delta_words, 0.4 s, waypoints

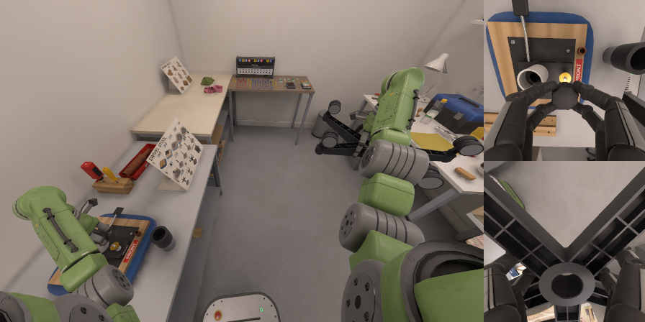R 491 441 517, 0 100 0, 43 0 90, 118, tips 17 -64 145, 18 70 144, -18 45 146, -18 -40 146. L -535 634 218, -1 100 -1, 100 1 -8, 23, tips 19 20 146, 18 -19 146, -18 -18 146, -18 19 146. Base. Camera 1545, 0 71 70, 100 0 0

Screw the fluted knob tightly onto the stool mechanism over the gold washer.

R up 5 near 1 tipright 1 close 15t502561493i499420489m499428458r499567460 L down 23 near 3 tipaway 0 close 15t499486495i500521491m500521491r500478491 B500500500
